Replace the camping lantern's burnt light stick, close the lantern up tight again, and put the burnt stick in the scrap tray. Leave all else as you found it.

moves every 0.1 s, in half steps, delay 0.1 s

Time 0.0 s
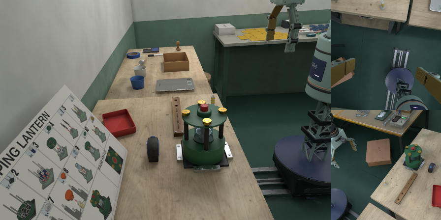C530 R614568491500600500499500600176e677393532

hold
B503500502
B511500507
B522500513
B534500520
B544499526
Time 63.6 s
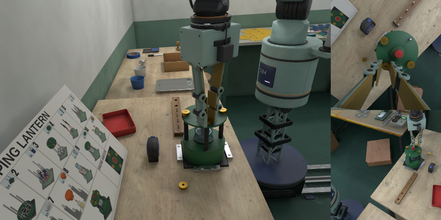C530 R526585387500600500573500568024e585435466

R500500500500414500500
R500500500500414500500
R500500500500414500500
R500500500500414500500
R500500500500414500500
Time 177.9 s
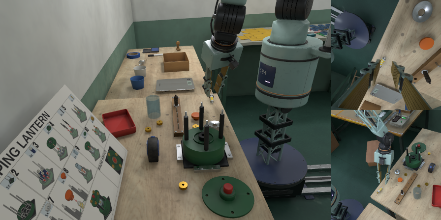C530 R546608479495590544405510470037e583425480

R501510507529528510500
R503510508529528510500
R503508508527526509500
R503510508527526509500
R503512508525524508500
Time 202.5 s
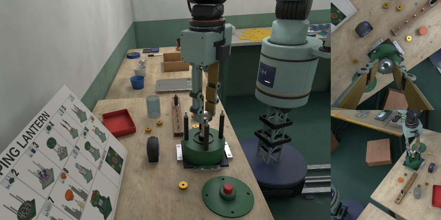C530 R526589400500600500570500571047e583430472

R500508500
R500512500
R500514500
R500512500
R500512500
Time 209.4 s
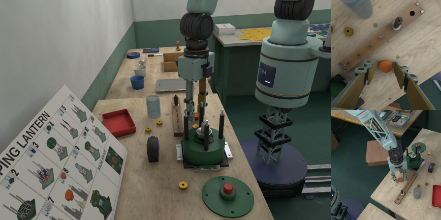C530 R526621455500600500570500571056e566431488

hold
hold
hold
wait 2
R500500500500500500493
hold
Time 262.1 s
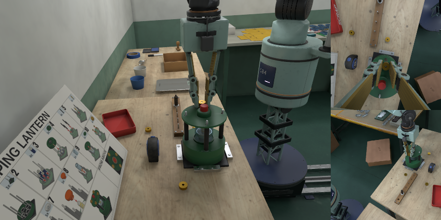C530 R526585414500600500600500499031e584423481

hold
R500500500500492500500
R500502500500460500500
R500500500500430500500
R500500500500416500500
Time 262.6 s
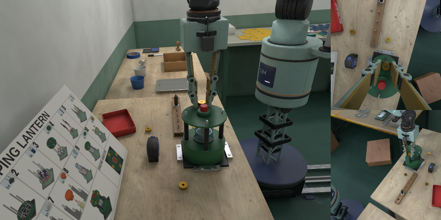C530 R526585414500600500597500523031e584423481

R500500500500414500500
R500500500500412500500
R500500500500412500500
R500500500500414500500
R500500500500414500500
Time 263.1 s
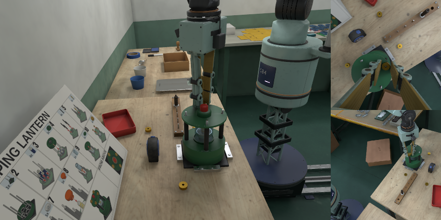C530 R526585414500600500553500585031e584423481

R500500500500414500500
R500500500500414500500
R500500500500414500500
R500500500500412500500
R500500500500412500500
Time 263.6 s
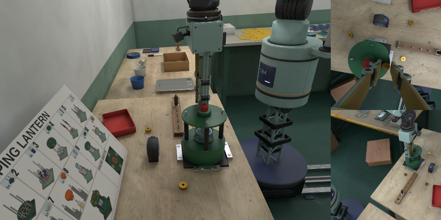C530 R526585414500600500478500598031e584423481

R500500500500414500500
R500500500500414500500
R500500500500414500500
R500500500500414500500
R500500500500414500500
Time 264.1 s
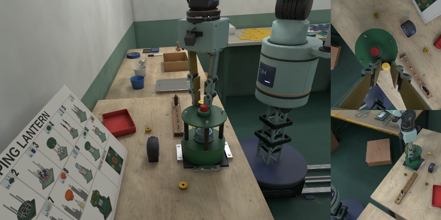C530 R526585414500600500416500555031e584423481

R500500500500412500500
R500500500500412500500
R500500500502414501500
R500500500500414500500
R500500500500414500500
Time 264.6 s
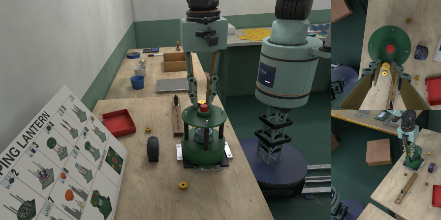C530 R526585414500600500402500480031e584423481

R500500500500414500500
R500500500500414500500
R500500500500414500500
R500500500500414500500
R500500500500414500500
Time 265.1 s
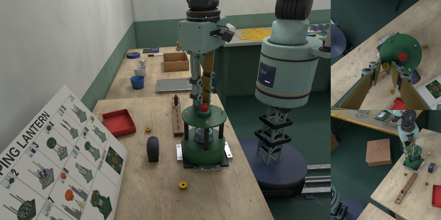C530 R526585414500600500438501421031e584423481

R500500500500412500500
R500500500500412500500
R500500500500414500500
R500500500500414500500
R500500500500414500500
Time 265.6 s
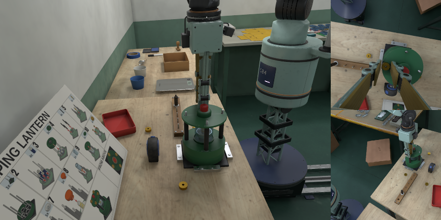C530 R526585414500600501519501402031e584423481

R500500500500432500500
R500500500500466500500
hold
hold
hold
R500500500498482499500
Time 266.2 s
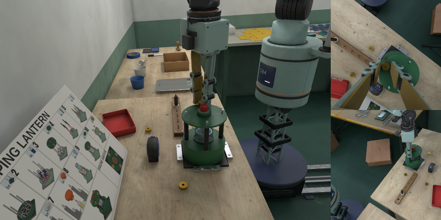C530 R526585414500600501548501412031e584423481

R500500500498466499469
R500500500500472500500
hold
hold
R500500500
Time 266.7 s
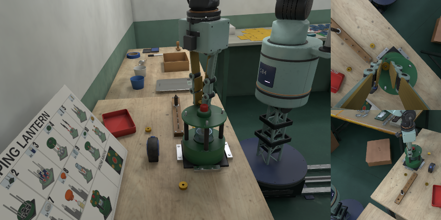C530 R526585414500600500562500422023e584423481

hold
R500500500500506500500
R500500500500534500500
R500500500500566500500
R500500500500582500500
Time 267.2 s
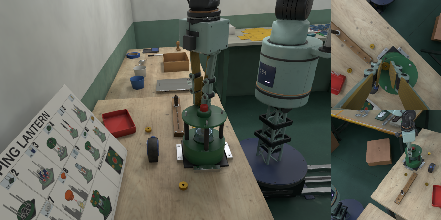C530 R526585414500600500549500413023e584423481

R500500500500584500500
R500500500500584500500
R500500500500586500500
R500500500500586500500
R500500500500586500500
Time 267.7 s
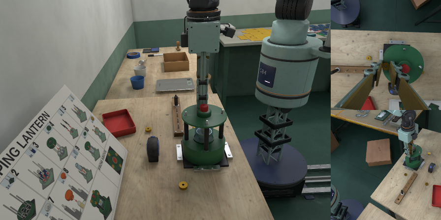C530 R526585414500600500475500403023e584423481

R500500500500586500500
R500500500500584500500
R500500500500584500500
R500500500500586500500
R500500500500586500500
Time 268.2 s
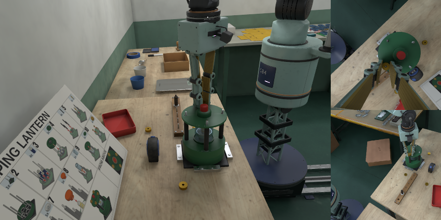C530 R526585414500600500415500447023e584423481

R500500500500586500500
R500500500500584500500
R500500500500584500500
R500500500500586500500
R500500500500586500500
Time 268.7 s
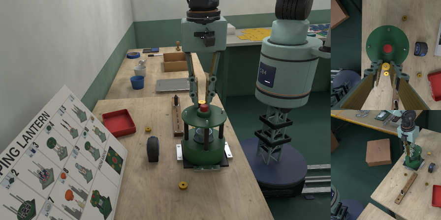C530 R526585414500600500402500521023e584423481

R500500500500586500500
R500500500500584500500
R500500500500584500500
R500500500500586500500
R500500500500586500500
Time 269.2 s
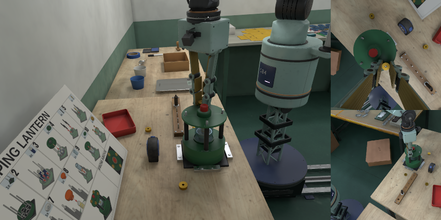C530 R526585414500600500438500579023e584423481

R500500500500584500500
R500500500500584500500
R500500500500586500500
R500500500500586500500
R500500500500586500500
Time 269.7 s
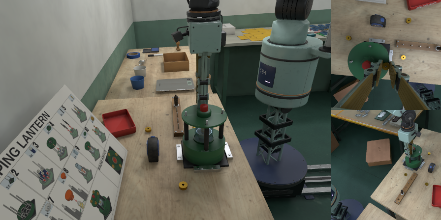C530 R526585414500600500510500600023e584423481

R500500500500586500500
R500500500500586500500
R500500500500586500500
R500500500500586500500
R500500500500588500500
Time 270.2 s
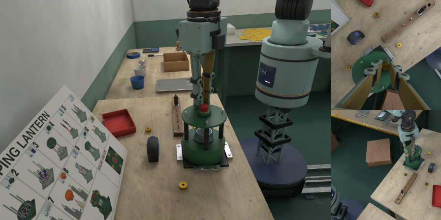C530 R526585414500600500580500560023e584423481

R500500500500586500500
R500500500500580500500
R500500500500572500500
R500500500500568500500
R500500500500558500500
